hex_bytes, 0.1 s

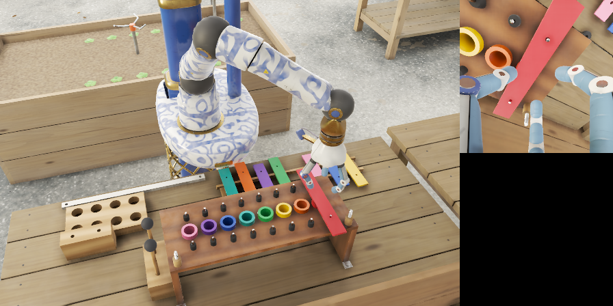R 229 805 768, 0 100 0, 97 0 26, 55, tips 0 -36 147, 31 18 147, -31 18 147. Base. Camera 1040, -2 67 74, 100 3 0

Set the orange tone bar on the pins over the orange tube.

7FB8028038008008009C38008008008008008008008008007A17E1802
